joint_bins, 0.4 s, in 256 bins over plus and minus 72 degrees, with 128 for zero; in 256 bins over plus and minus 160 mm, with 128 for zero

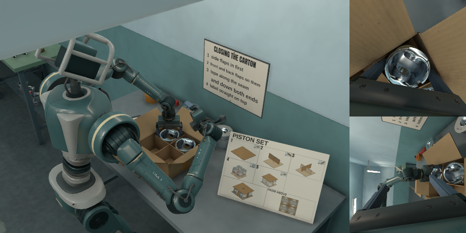R joints 21 45 -10 111 -72 58 21, 473 -157 347, 34 92 -20, 27 -30 -92, 110. L joints 91 8 -126 74 -83 58 114, 509 57 90, 6 6 -100, 76 -65 0, 105. Torso joints 450. Base. Camera -421 -1113 1228, 53 64 -56, 76 -65 -2

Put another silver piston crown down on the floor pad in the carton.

128 128 128 128 128 128 128 255 128 128 128 128 128 128 128 255 128 128 128 128
